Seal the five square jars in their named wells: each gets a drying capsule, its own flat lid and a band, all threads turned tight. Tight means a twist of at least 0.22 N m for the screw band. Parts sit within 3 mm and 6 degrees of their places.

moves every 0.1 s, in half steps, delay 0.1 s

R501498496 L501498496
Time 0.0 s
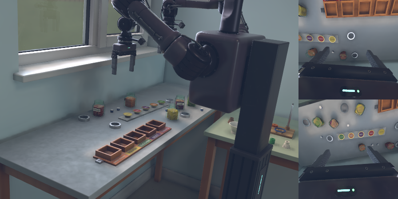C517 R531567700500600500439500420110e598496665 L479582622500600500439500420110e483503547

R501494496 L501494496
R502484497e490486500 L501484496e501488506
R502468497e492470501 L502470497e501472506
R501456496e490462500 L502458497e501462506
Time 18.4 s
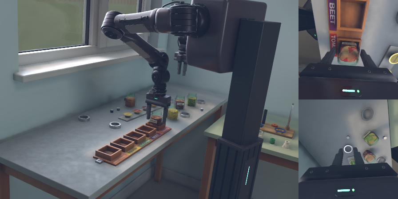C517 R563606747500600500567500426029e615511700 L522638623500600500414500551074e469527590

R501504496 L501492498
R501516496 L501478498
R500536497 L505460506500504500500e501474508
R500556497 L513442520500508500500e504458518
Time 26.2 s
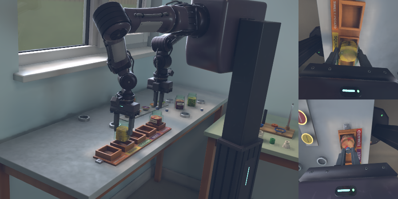C517 R522620622500600500586500450015e562523678 L486630561500600500414500551056e475517500

hold
hold
hold
R503510500
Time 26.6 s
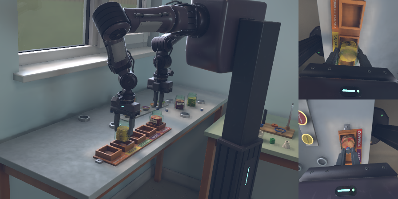C517 R522620623500600500586500450015e562523678 L487630561500600500414500551056e475517501

R503524502
R503526502
R503524500
R503520500
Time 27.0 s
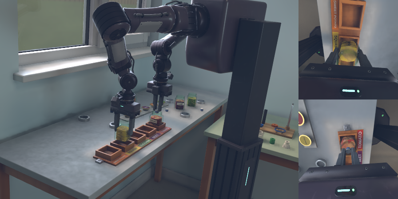C517 R523626623500600500586500450015e562526677 L487630561500600500414500551056e475517501

R503514500
R503506500
R503502500
hold
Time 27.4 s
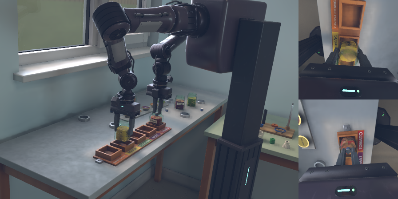C517 R522628623500600500586500450015e562527677 L487630561500600500414500551056e475517501

hold
R503498500500500500510 L502504501
R503498500500500500503 L502514501
L503524500
L503530500
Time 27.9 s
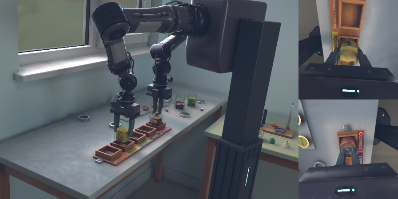C517 R523628623500600500586500450018e562527677 L486632562500600500414500551056e473518503

L503526500
L503518500
hold
L503500500
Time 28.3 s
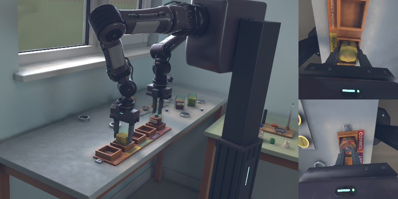C517 R522628623500600500586500450017e562527677 L486638561500600500414500551056e471519505

hold
hold
R503498500500500500493
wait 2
R503500500502500501504
hold
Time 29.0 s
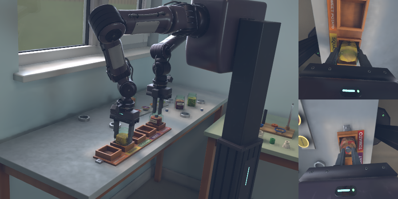C517 R522628623500600500586500450011e561527677 L486638562500600500414500551056e471520505

R504498501500500500503
R504490501
R503476500
R501466498
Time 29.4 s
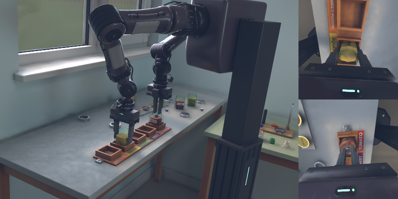C517 R523627623500600500586500450013e562526677 L486638562500600500414500551056e471520505

R503466500
R503476500
R502488501
hold
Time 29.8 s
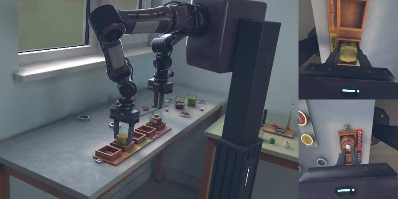C517 R523621623500600500586500450013e562524678 L486638562500600500414500551056e471520505

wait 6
R504500501500500500540 L503500500500500500512
R504500501500500500540
R503498500500500500540
R503498500500500500540
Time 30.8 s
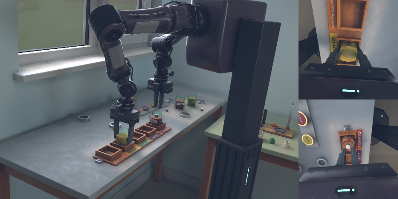C517 R523621623500600500586500450013e562524678 L486638562500600500414500551056e471520505

R502498501500500500540
R502498501499500502540
R503498500499500502538
hold
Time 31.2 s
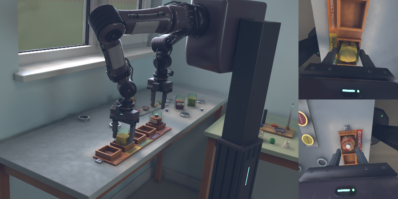C517 R523621623500600500586500449055e562524679 L486638561500600500414500551068e471520505

R503500500
hold
R504492501 L501490498
R505480504500502500500 L503476500
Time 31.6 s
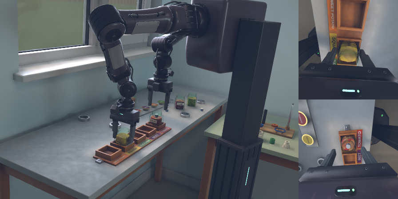C517 R523621623500600500586500450074e563523679 L487638561500600500414500551068e471519505

R511472518500508500500e510476513 L503454502
R523472543500516500500e523458525 L503430502
R535482569500524500500e547456544 L502420511
R544498594500532500500 L498422526
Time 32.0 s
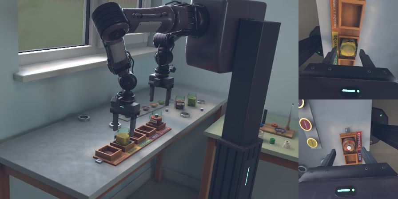C517 R526615630500600500582500442074e569516685 L486626562500600501414500551068e476516499

R550508606500536500500 L491442551497504500500
R550514609500536500500 L487474580497508500500
R547514609500536500500 L482502599500508500500
R549514608500536500500 L480518605500508500500e438516621
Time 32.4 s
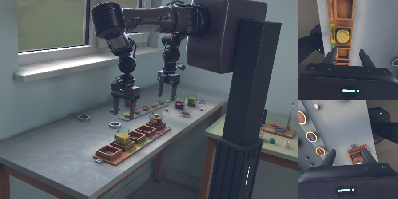C517 R536617653500600500563500422074e590516696 L484616576500600500416500554068e466519513

R551512604500536500500 L480524608500510500500e448514624
R551510604500536500500 L483524608500510500500e464514623
R551510604502536501500 L486526607500508500500e476514620
R550512606502536501500 L483526611502508501500
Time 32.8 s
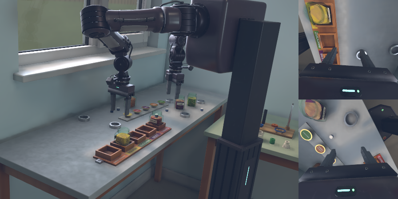C517 R547620678500600500538500408074e610515700 L479622600500600499420501560068e457522541

R551512604501536498500 L482524609502510501500
R548512602501536498500 L480524608502510501500
R538510585500530500500 L479526607502508501500
R528506556500520500500 L480526608502508501500
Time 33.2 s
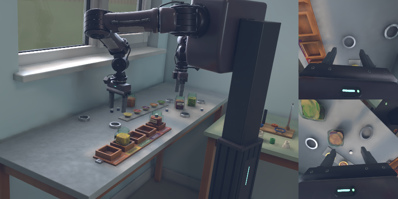C517 R557623701500600500512500401074e622516700 L474628625500600499424500565068e459527564

R517502531502512501500 L482526607502510501500
R507500510 L480526605500510500500
L478524604502508501500e559516610
L480524598502508501500e573516609
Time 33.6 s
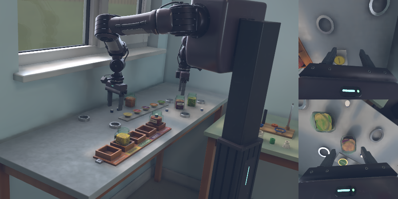C517 R560624707499600500504500400074e625517700 L470635650500600499429501570068e469531588

L481520584502506501500e580518596
L488514559502504501500e573518573
L492504534502504501500
L494498511
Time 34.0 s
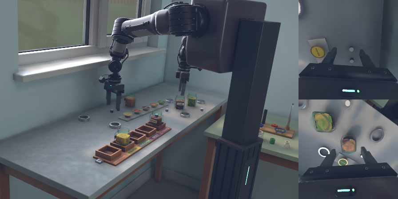C517 R560624707499600500504500400074e625517700 L467639667500600499432501574068e483534604

hold
hold
hold
hold
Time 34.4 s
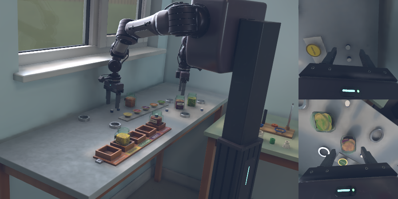C517 R560624707499600500504500400074e624517700 L466639668500600500433500574068e483534604

hold
R498498496 L502498491
L500498490
hold
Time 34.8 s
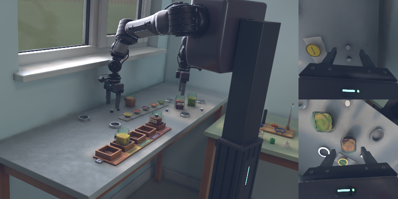C517 R560624707499600500504500400074e624517700 L466639668500600499433500574068e483534604

hold
hold
R501522498 L501512496502500501461
R501546498500502497500 L501524496
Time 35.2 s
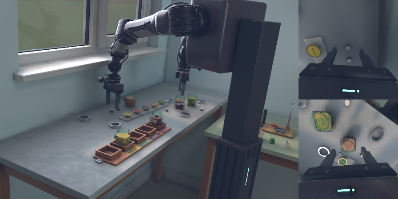C517 R560625707499600500504500400074e624518700 L466639668500600500433500574068e483535604

R500556497e469520501 L501526496
R500554497 L500518497
R500542497 L502508494
R501528496
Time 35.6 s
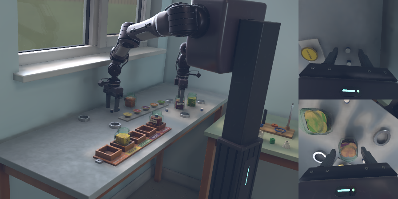C517 R560637707501600500503500400074e618523700 L466645668500600500433500574046e486538605

R501512496
hold
hold
R501498498502500501471 L501498496500500500483
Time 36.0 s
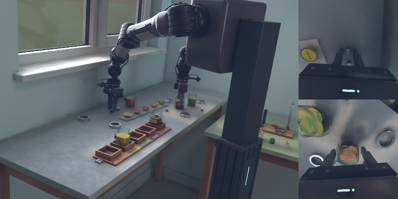C517 R560640707501600500503500400074e618524700 L466645668499600500433499574029e486538605

hold
hold
R500498497
hold
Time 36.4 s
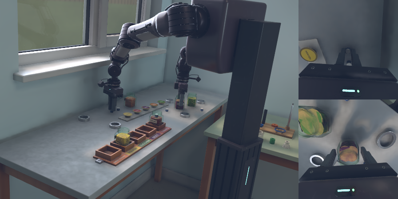C517 R560640707500600500503500400059e618524700 L466645668499600500433500574015e486538605

hold
R500496497 L502494494501500498496
R498482496 L503482492
R497466490500498500500 L503468487500498500500
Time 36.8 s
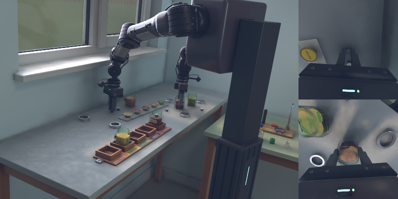C517 R560640707500600500503500400056e619523700 L466644668500600500433500574015e484537604

R487454470500492500500 L506458462
R474446445500486500500 L511452436498496499500
R463452416500480500500e468482503 L516458407500492497500e426488406
R452462398500474500500 L522470386500490500500e432500388
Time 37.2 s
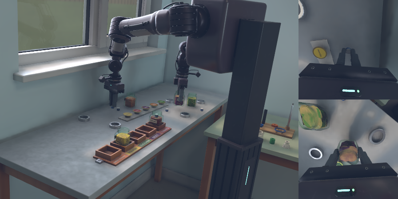C517 R556629699500600500511500401056e617519700 L468635659500600500431500572015e469531588

R449470388501470498500 L522476376500490500500
R449472388500470500500 L525478375498492499500
R451472390498470499500 L525480378498490499500
R450470391498470499500e409496484 L526480377498490499500
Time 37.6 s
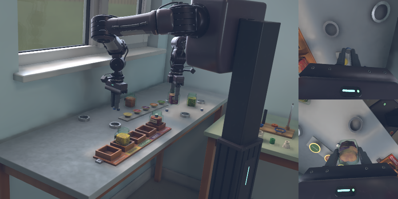C517 R546624677500600501531501405056e607518700 L472630635499600501426499568015e460530569

R449470388500468500500e404492477 L526478377498490499500
R449470388500468500500e404496467 L526480377498490499500
R451470390500470500500e403498459 L525480375498490499500e509486386
R450472391499472502500e405496450 L525478378501490498500e521484380
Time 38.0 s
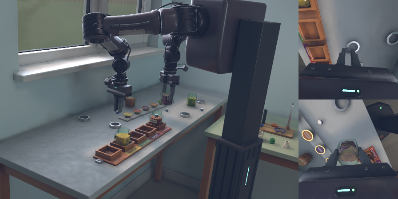C517 R533616650500600500555500417056e580517692 L478624605500600500420499561015e458525536

R451474390499470502500e401480439 L528480378498490499500
R450470391499470502500e406466428 L527478382498492499500
R453478394500470500500e416482426 L526486384500492500500
R455488398499472502500e428498420 L524492390500490500500
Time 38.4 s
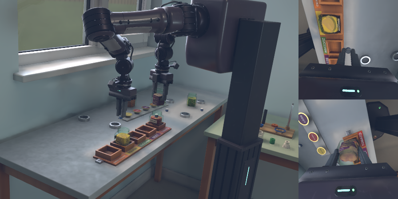C517 R521611625500600500573500432056e560513676 L483620578500600500416500555015e468519509

R461514412499476502500 L519496419
R471542433499480502500 L514500448498496499500
R480568454499486502500e470556447 L507502478
R484578468499490502500 L502500497
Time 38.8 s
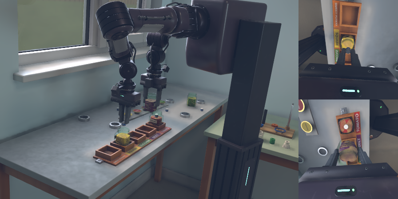C517 R513617606500600500584500445056e549520662 L487620561501600500414500551015e478515497

R491564478499494502500e488548466
R495542486502496501500e494538475
R500518493e498520489 L504498498
Re500504497
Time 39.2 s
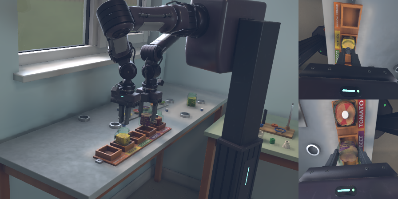C517 R510629602500600500586500449056e548528657 L486620561501600500414501551015e478514497

hold
hold
hold
hold
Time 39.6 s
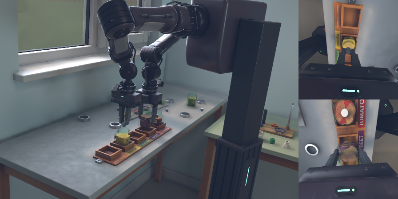C517 R510630602500600500586500449056e548528657 L487620561501600500414501551015e478515497

L503498502
R504498501 L503500502
L503500502
hold
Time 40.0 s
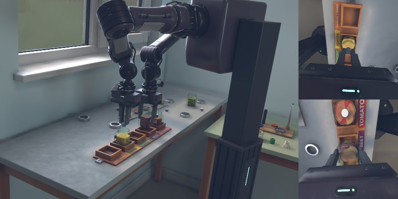C517 R510630602500600500586500449056e548528657 L486620562501600500414501551015e478515497

hold
R504508501 L503510500
R506516502e506520502 L503522500500500503500
R503524502e508534499 L503526500
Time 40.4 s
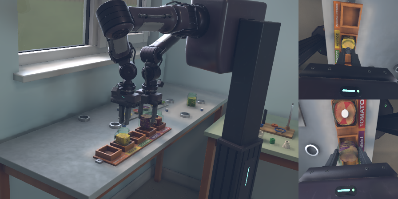C517 R511631603500600500586500449056e548530657 L487622562500600500414500551015e476515498

R502530501e506532495 L502524501
R503526500e503526492 L503520500
R504518498e504520495 L501514498
R504508498 L503506500
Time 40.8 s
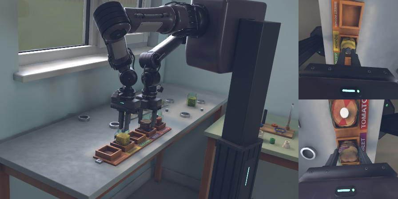C517 R510637603500600500586500449056e550536656 L486628562500600500414500551015e475517500

hold
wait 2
R502500501500500500512
hold
hold
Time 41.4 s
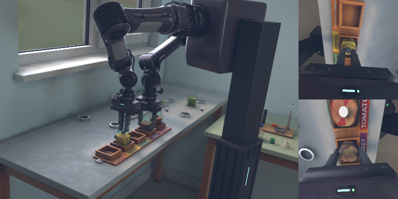C517 R511638603500600500586500449056e550536656 L487628562500600500414500551015e475517500

hold
hold
hold
R504490498
